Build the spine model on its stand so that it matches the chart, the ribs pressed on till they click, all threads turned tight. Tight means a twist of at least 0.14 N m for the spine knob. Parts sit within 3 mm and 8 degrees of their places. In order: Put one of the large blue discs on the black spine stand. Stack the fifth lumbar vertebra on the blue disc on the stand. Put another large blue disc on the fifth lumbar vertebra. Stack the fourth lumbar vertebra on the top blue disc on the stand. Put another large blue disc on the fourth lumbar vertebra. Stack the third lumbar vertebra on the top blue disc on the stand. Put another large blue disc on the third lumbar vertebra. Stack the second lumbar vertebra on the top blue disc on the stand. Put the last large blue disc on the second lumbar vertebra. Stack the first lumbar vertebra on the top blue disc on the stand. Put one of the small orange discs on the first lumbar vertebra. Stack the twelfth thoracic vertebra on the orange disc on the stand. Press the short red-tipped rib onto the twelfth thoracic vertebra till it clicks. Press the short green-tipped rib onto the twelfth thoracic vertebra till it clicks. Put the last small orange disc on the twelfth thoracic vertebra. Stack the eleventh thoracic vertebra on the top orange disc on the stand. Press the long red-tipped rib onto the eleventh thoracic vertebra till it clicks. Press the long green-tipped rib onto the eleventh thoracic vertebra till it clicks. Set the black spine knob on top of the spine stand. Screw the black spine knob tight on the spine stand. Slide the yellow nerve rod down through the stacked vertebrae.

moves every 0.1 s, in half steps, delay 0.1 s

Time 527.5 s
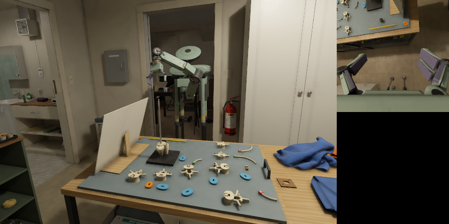C513 R480534613499589454409518536120e558526645

hold
hold
hold
B501500500
B508500500
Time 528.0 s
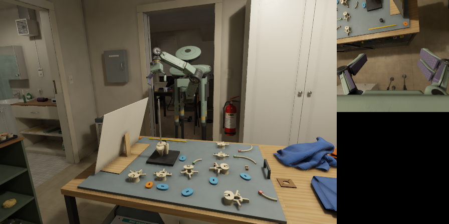C513 R480534613499589454409518536120e558526645

B521500500
B536500500
B550500500
B557499500
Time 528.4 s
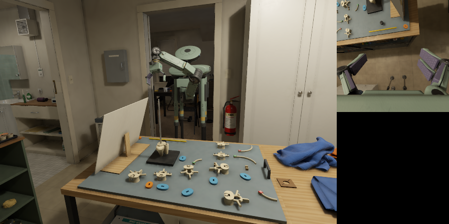C513 R478534607499589454409518536120e556526638

B560499500
B555499499
B546500499
B532500500
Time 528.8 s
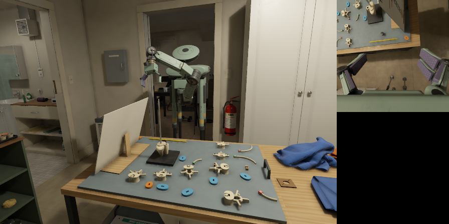C513 R470534581499589454409518537120e547526611

B515500500
hold
hold
hold
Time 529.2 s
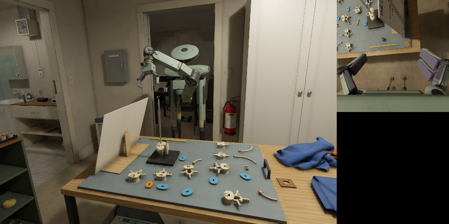C513 R468534575499589454409518537120e546526608

hold
hold
hold
B500500500
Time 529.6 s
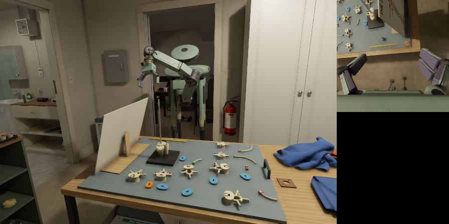C513 R468534576499589454409518537120e546526608

B494500500
B481500500
B465500500
B451500500
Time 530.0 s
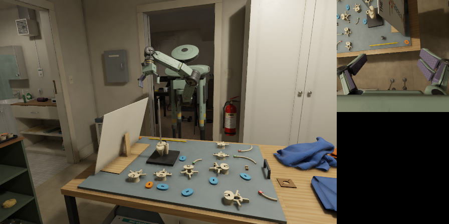C513 R470535582499589455409518537120e548526614

B443500500
B441500500
B445500500
B452500500
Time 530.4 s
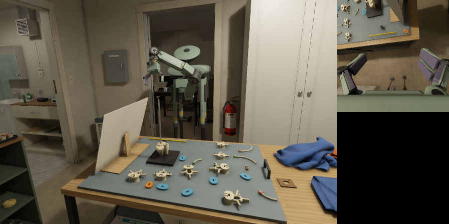C513 R477534605499589454409518537120e555526637

B466500500
B483500500
hold
hold
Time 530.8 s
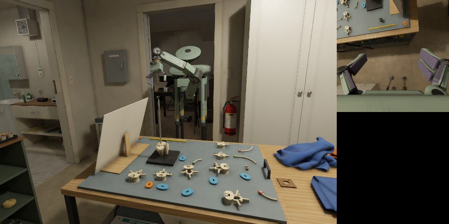C513 R480534615499589454409518537120e558526646

hold
hold
hold
hold
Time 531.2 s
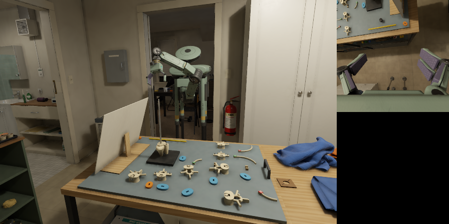C513 R480534614499589454409518537120e557526646

hold
B505500500
B516500500
B532500500
B546500500
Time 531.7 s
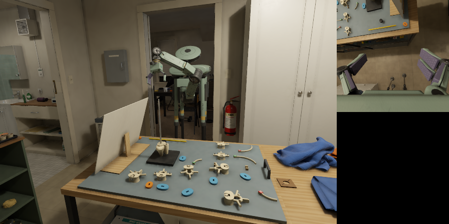C513 R479534611499589454409518537120e556526640

B557500500
B558500500
B557499500
B549499501
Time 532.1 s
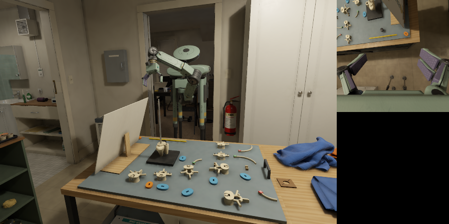C513 R472534588499589454409518537120e549526618

B537500501
B520500500
hold
hold
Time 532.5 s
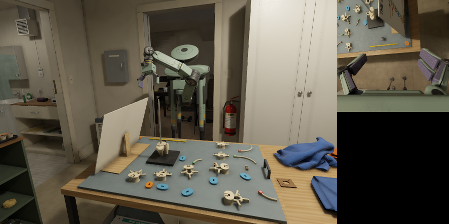C513 R468534575499589455409518536120e546526607

hold
hold
hold
hold
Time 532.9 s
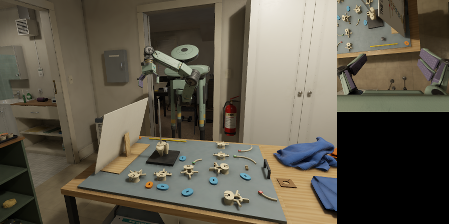C513 R468534576499589454409518536120e546526608

hold
B496500500
B485500500
B469500500
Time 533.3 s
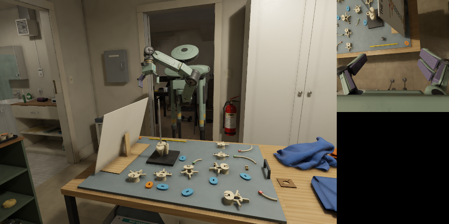C513 R468534576499589455409518536120e546526608

B455500500
B445500500
B441500500
B442500500
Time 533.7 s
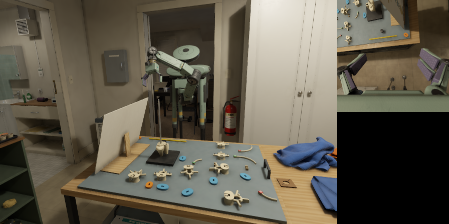C513 R475534598499589454409518537120e552526630

B449500500
B461500500
B477500500
hold
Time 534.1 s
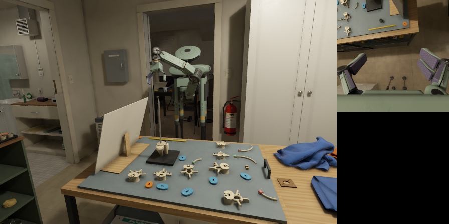C513 R480534614499589454409518536120e557526645

hold
hold
hold
hold
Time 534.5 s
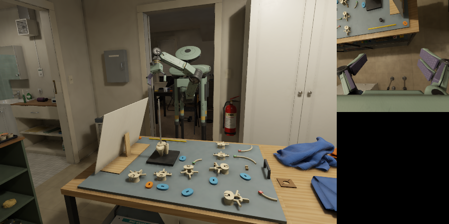C513 R480534614499589454409518536120e557526646

hold
hold
B503500500
B512500500
B527500500
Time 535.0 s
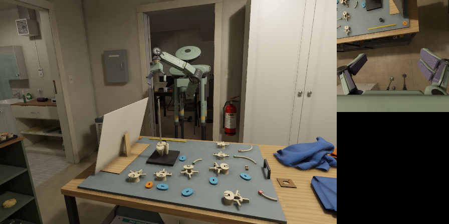C513 R480534614499589454409518536120e557526646

B542499500
B554499500
B560499500
B559499500
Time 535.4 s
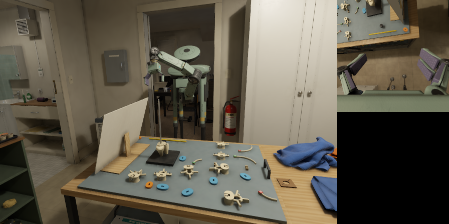C513 R475534600499589454409518536120e553526632

B553499501
B542499501
B526500500
B510500500
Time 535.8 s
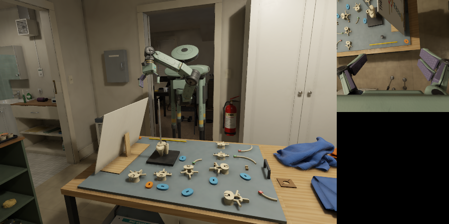C513 R468535576499589455409518536120e545526608

hold
hold
hold
hold
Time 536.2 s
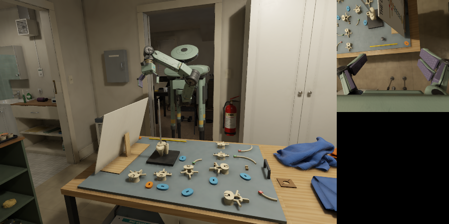C513 R468534576499589454409518536120e546526608

hold
hold
B499500500
B490500500
B476500500
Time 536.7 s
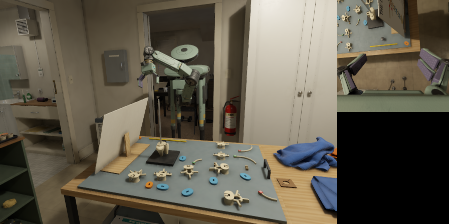C513 R468534576499589454409518536120e546526609

B460500500
B448500500
B442500500
B441500500
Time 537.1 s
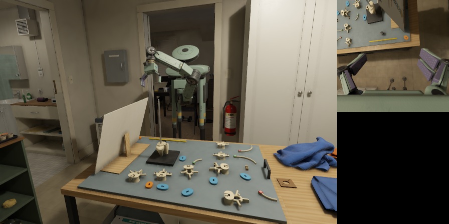C513 R473534593499589454409518536120e551526628

B445500500
B457500500
B470500500
B487500500
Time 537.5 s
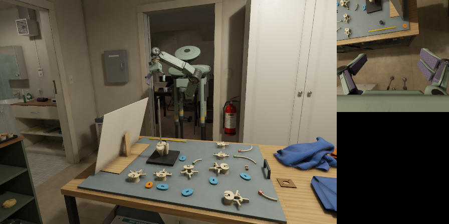C513 R479534613499589454409518536120e557526646

hold
hold
hold
hold
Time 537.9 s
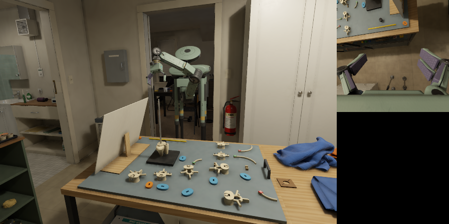C513 R479534614499589454409518536120e557526647

hold
hold
B501500500
B507500500
